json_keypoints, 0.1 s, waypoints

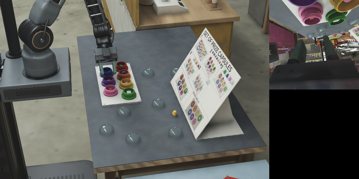R 345 -2 97, 4 -71 -70, 100 4 1, 44. Base. Camera 245 -1666 1084, 11 83 -55, 99 -14 -2
{"arm": {"points": [340.0, 83.3, 181.1, 312.8, -3.2, 96.2, 376.6, -0.5, 97.1]}, "base": [0.0, 0.0, 0.000]}

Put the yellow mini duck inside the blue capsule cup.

{"arm": {"points": [348.3, 70.9, 192.2, 326.3, -14.3, 106.2, 380.1, -12.0, 107.1]}, "base": [0.2, 0.0, 0.001]}
